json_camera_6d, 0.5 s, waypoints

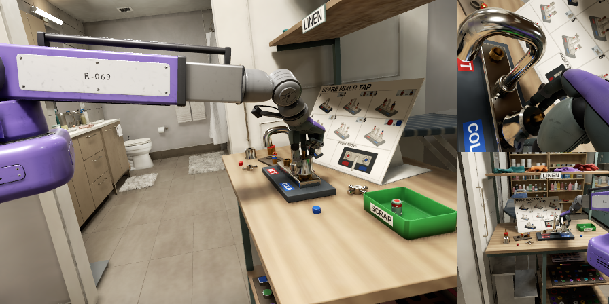R 206 21 750, 13 97 22, 62 -25 74, 37, tips 15 19 122, 24 70 123, 6 71 123, -8 29 64, -17 31 57. Base. Camera 304, -13 -97 -22
{"arm": {"position": [0.206, 0.021, 0.750], "rotation": [-0.775, -0.037, 0.631, 0.617, -0.254, 0.744], "gripper": 0.037, "thumb": [0.015, 0.019, 0.122], "index": [0.024, 0.070, 0.123], "middle": [0.006, 0.071, 0.123], "ring": [-0.008, 0.029, 0.064], "little": [-0.017, 0.031, 0.057]}, "base": [0.000, 0.000, 0.000]}

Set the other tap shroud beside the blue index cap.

{"arm": {"position": [0.203, -0.004, 0.744], "rotation": [-0.777, -0.043, 0.629, 0.617, -0.250, 0.746], "gripper": 0.022, "thumb": [0.016, 0.035, 0.118], "index": [0.023, 0.060, 0.121], "middle": [0.006, 0.062, 0.120], "ring": [-0.009, 0.029, 0.063], "little": [-0.017, 0.031, 0.058]}, "base": [0.000, 0.000, 0.000]}
